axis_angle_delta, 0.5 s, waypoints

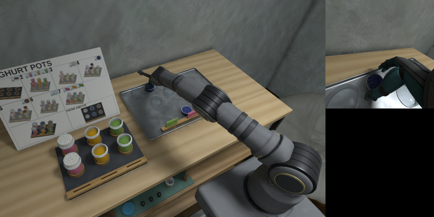R 736 74 43, 37 29 -88, 61 -79 0, 69, tips 12 -2 105, 18 80 105, 3 80 105. Base. Camera 6 435 738, 58 -36 -73, -48 -88 5

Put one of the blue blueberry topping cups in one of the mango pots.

position: 0.0 -0.1 -1.8; gripper: 7.0; thumb: 0.0 0.0 0.0; index: 0.0 0.0 0.0; middle: 0.0 0.0 0.0
base: 0.0 0.0 0.0
